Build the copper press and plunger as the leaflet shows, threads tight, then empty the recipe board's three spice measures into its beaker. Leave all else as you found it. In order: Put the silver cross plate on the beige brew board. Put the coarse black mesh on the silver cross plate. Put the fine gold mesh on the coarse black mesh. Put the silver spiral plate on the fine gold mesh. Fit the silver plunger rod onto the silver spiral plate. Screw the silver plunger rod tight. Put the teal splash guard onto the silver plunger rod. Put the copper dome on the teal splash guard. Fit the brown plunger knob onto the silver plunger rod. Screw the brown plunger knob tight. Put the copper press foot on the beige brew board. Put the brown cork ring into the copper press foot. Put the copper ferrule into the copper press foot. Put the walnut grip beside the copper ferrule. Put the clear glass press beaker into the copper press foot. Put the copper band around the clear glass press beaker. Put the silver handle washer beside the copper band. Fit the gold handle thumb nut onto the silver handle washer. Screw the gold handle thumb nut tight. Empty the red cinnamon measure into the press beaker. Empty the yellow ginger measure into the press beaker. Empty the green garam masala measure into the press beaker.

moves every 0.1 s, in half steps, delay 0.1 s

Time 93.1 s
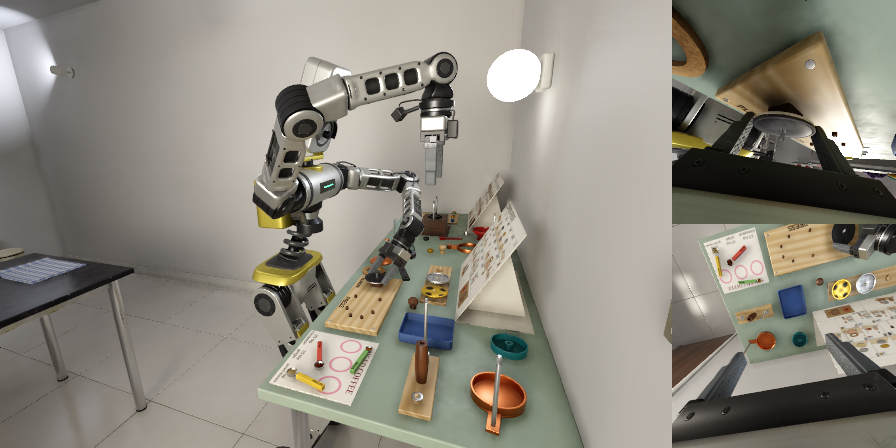C515 R555526430500600500539500592110e485488423 L532619510439575474538499407080e574550590

L500502500
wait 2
L500502500
L500506500
hold
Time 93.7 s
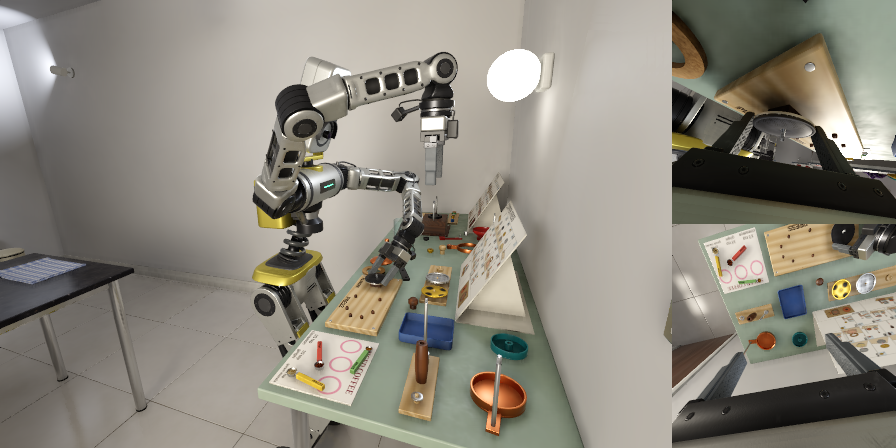C515 R555526430500600500539500592110e485488423 L532620510439575474538499407080e574550590

hold
hold
L500500500500500500513
hold
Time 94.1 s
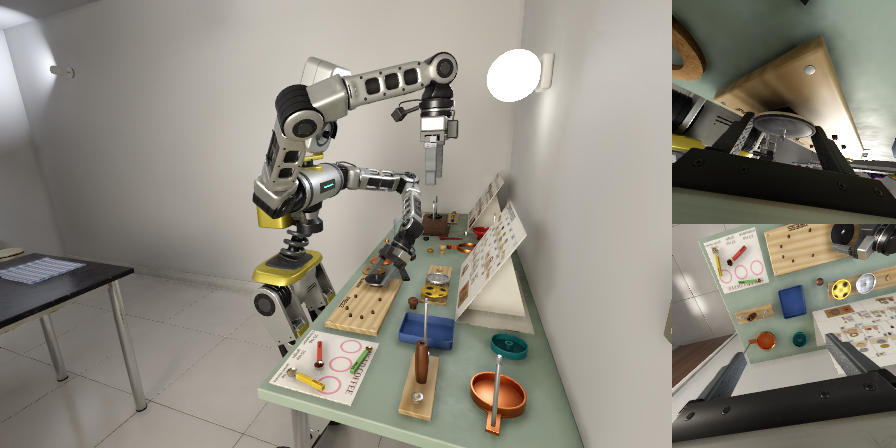C515 R555526430500600500539500592110e485488423 L532620510439575474538499407081e574550590

hold
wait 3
L500492500
L500476500
L500456500
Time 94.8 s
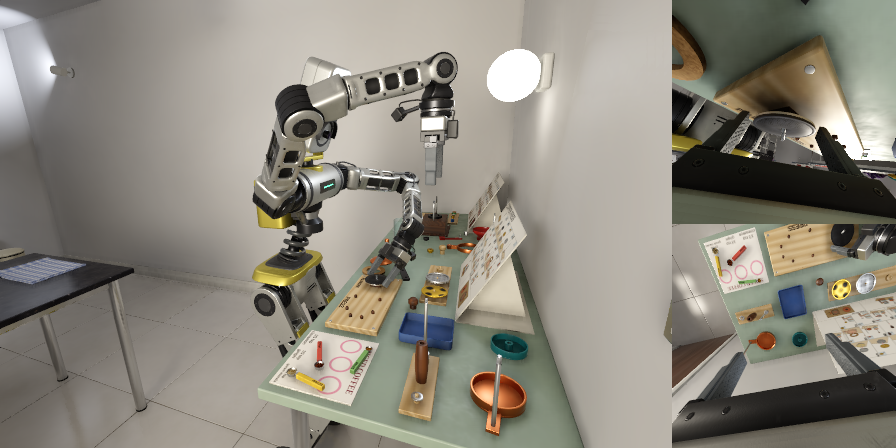C515 R555526430500600500539500592110e485488423 L532618510439575474538499407093e574549591

L500438500
L500446500
L500472500
hold
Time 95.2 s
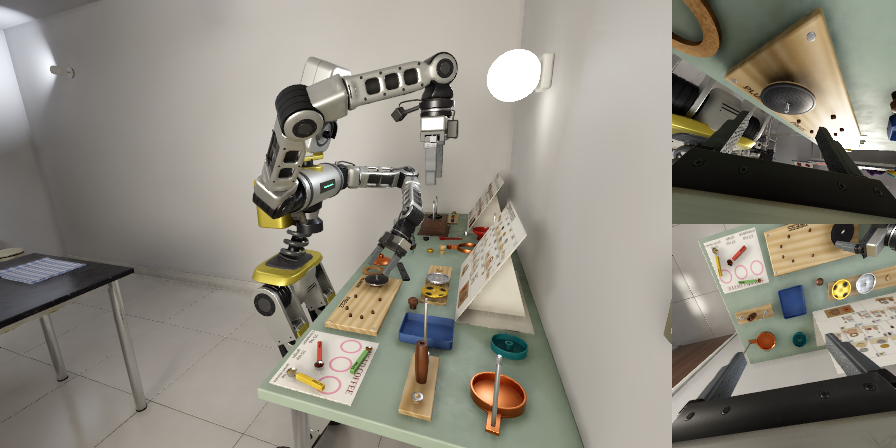C515 R555526430500600500539500592110e485488423 L532608510439575474538499407093e574544593

hold
hold
R505526519501518504500 L505496528500510496494e497486514
R512556542506536509500 L511490560503522492484e494474533
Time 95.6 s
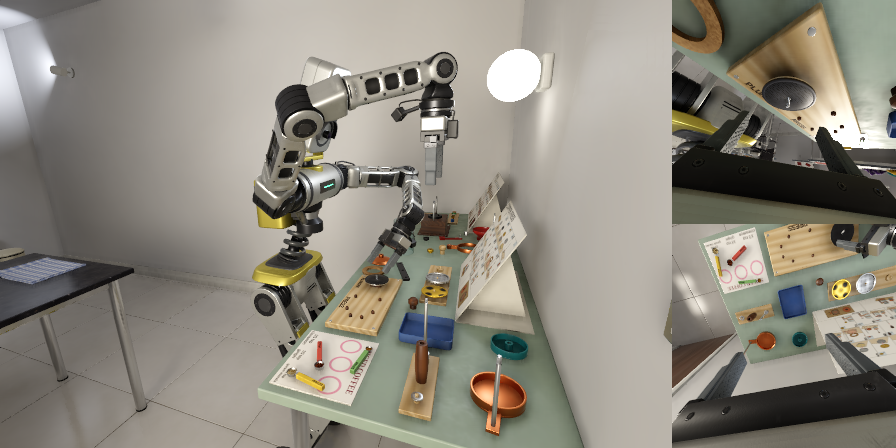C515 R556529433498600501547500588110e486488424 L533607514439576477533498406077e574543594

R518580562510552513500 L517484588503530490500
R520592572512560515496e540526499 L521480601505534490490
R521598575514564514500e542532496 L520478606504538488500
R524600577515566511496e541540490 L521480608502540488490
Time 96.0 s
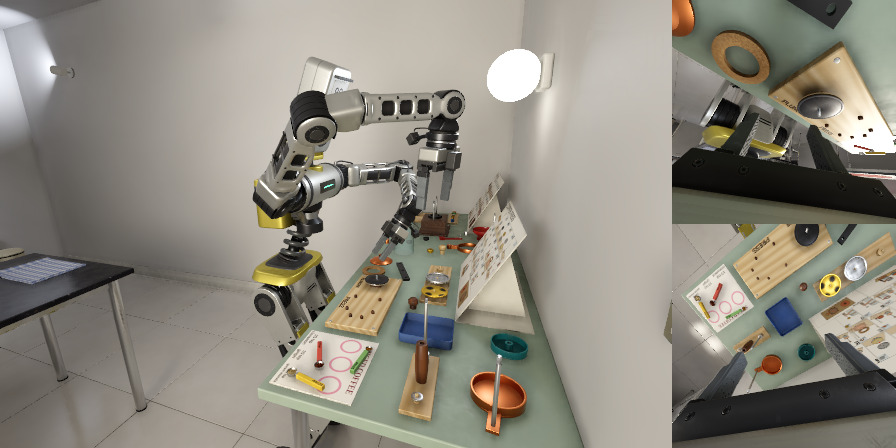C515 R559546446491599511576500565106e494492424 L536603533441581492512499401067e570538606

R525598578516566509500e538542492 L521480608502538488500
R526598578517566506500e533534498 L523480607501538487490
R526598578517566506500 L521480608501540487500
R528598577519566503497 L522478605500538489493
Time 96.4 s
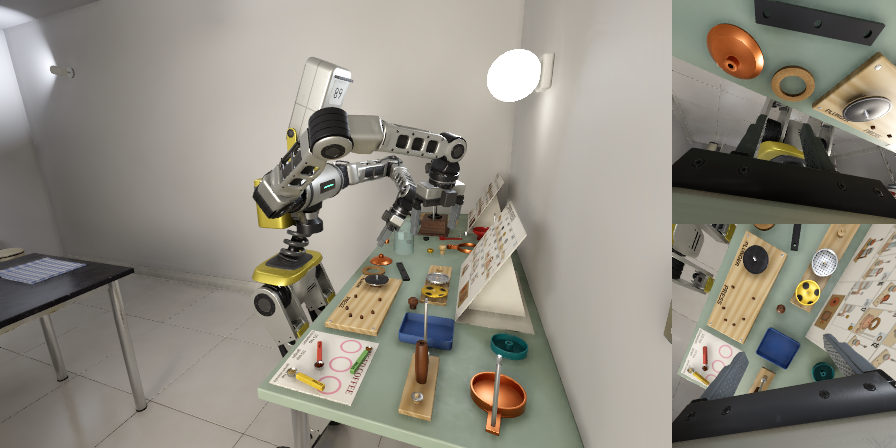C515 R565568463494596526598501521105e502500424 L541599556449586507484499401047e560535621

R530598576519566499500e528544493 L521482593500532489500
R532596576520566496500 L517486575501528491500
R534596575519566495500 L512490551500520494500
R535596572519564493500 L509494533500512496500
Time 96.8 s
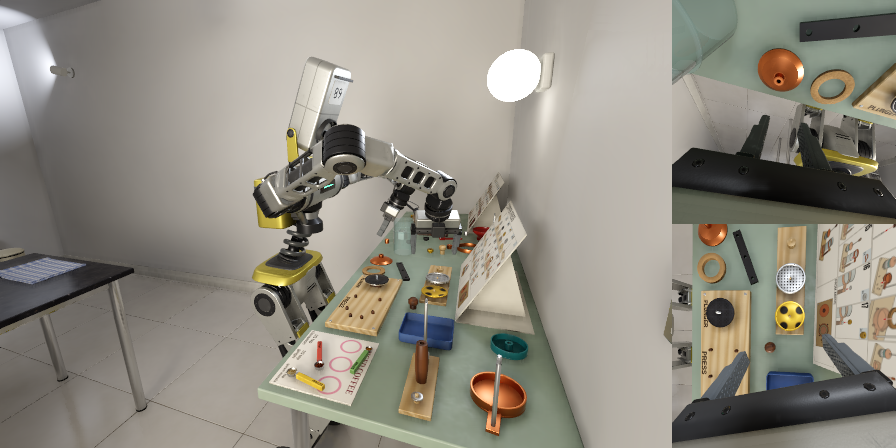C515 R571589479510592539596501473102e509508425 L544596572457589516465499406040e550536632

R532592565516560492500 L505496517501506497500
R525584552513550490497 L502498506500504500497
R517564532508532493500 L500500500500502500497
R510546513503514497500
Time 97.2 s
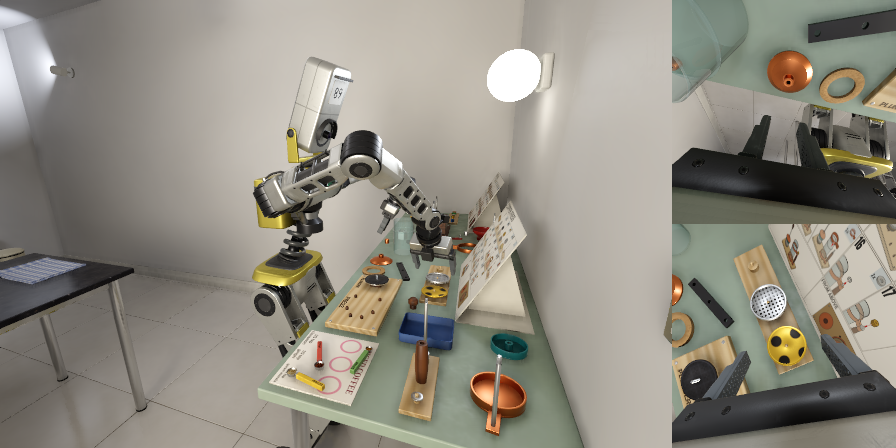C515 R576607491529587540581501441099e518511435 L545595574458589517462500408037e548536633

R505528502501504497500
R502516499 L500500500
R499508498
hold
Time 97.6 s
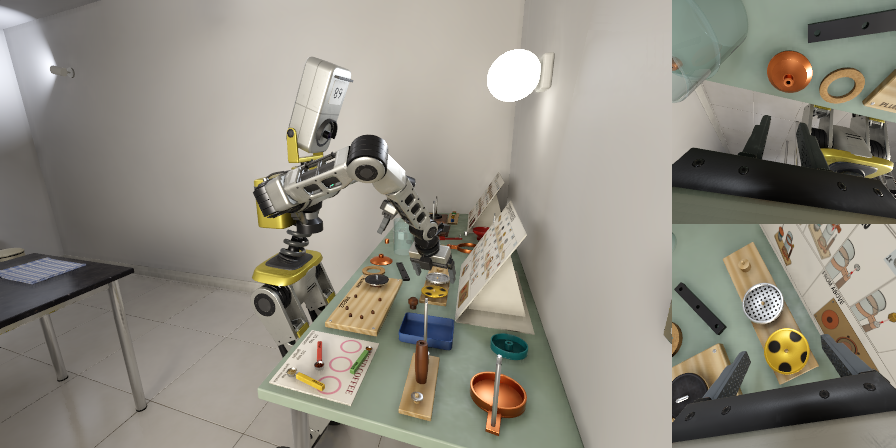C515 R577611491530586540580500439099e520513437 L545595574458589517462500408037e548536633

hold
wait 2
R498518501
R498538501
R498546501498500501500
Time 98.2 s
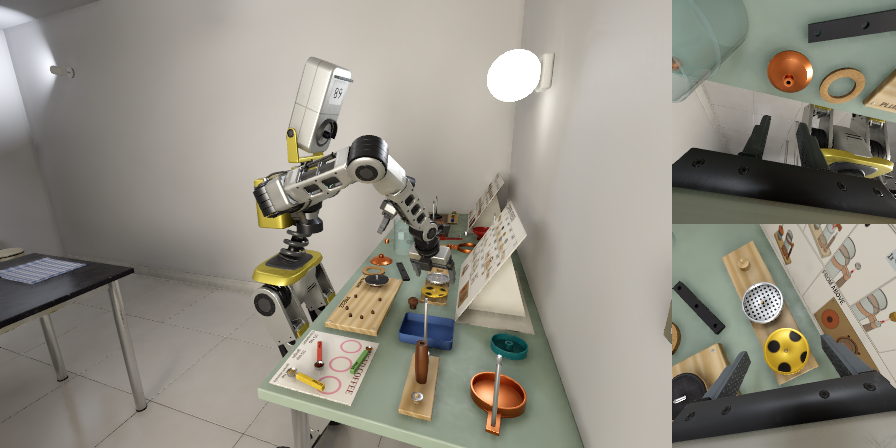C515 R576614491530587540580500440099e521515437 L545595574458589517462500408037e548536633

R498542501
R497536499
R500528500
R500516500
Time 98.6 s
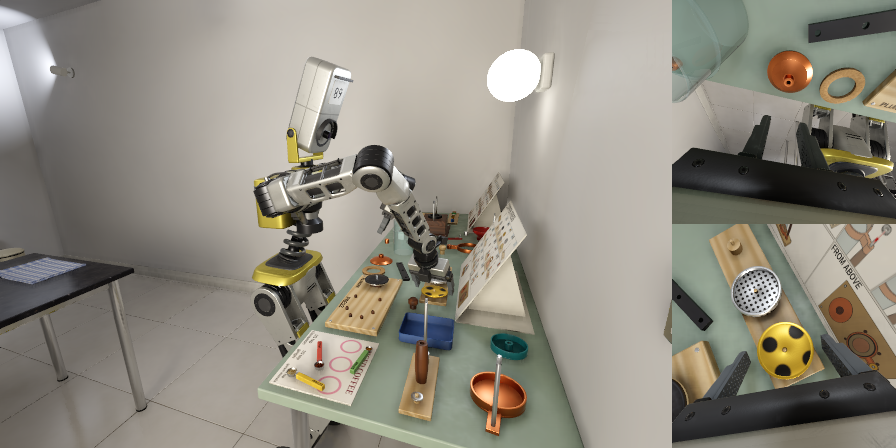C515 R576623491530587539580500440099e524520439 L545595574458589517462500408037e548536633

hold
hold
R500500500500500500460
R500500500500500500460
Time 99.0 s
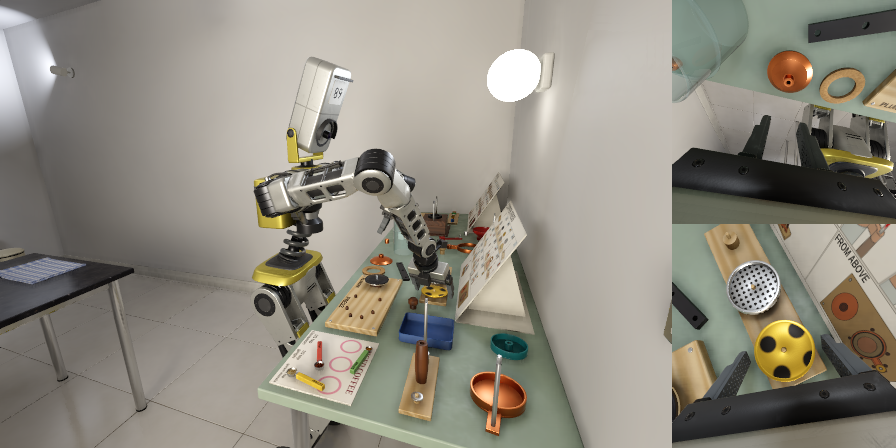C515 R576623491530587539580500440099e524520439 L545595574458589517462500408037e548536633

R500500500500500500460
R500500500500502500490
R500500500500500500490
R500500500500500500490
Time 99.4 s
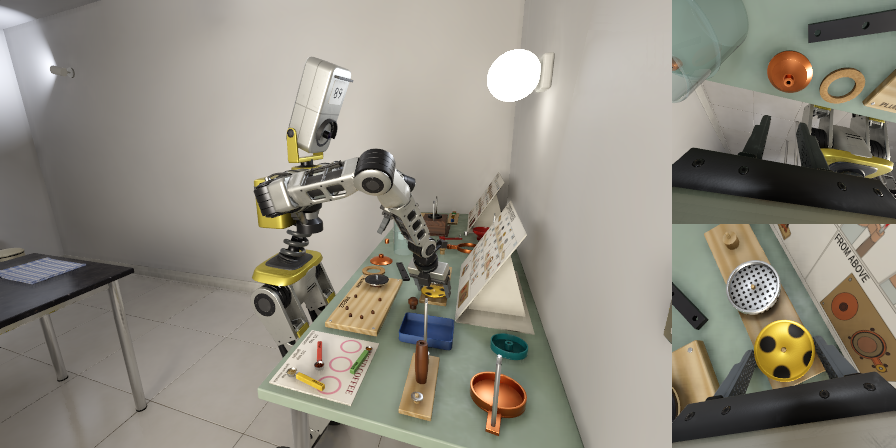C515 R576623491530587539579500439080e524520440 L545595574458589517462500408037e548536633

hold
hold
hold
hold
R500478500
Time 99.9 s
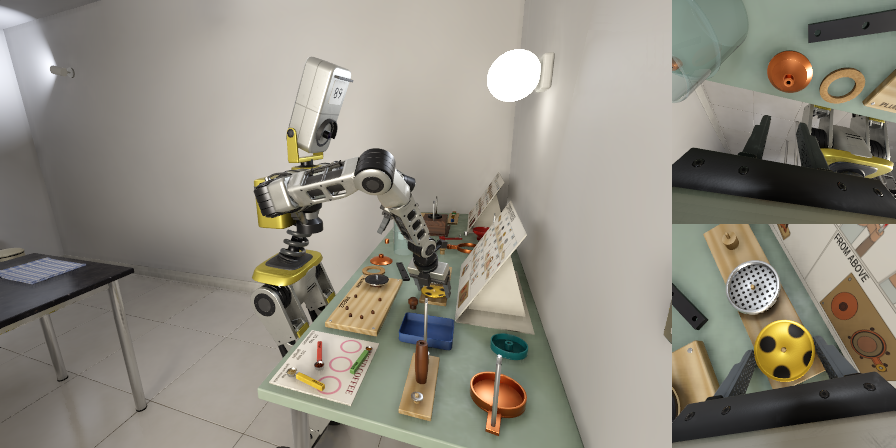C515 R576623491530587539579500439080e524520440 L545595574458589517462500408037e548536633

R500454500
R496432501500496500500
R485426506500488500500
R453438518500466500500e466474462
